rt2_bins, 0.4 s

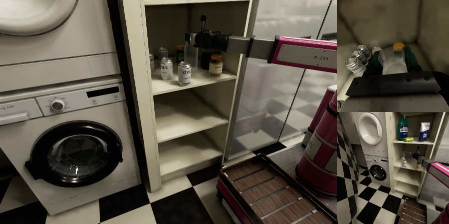R 393 -704 971, 0 -100 0, -100 0 -1, 53. Camera 926 292 1136, -29 -80 -52, -93 37 -4

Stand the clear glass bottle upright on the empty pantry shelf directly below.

0 128 128 144 128 128 128 139
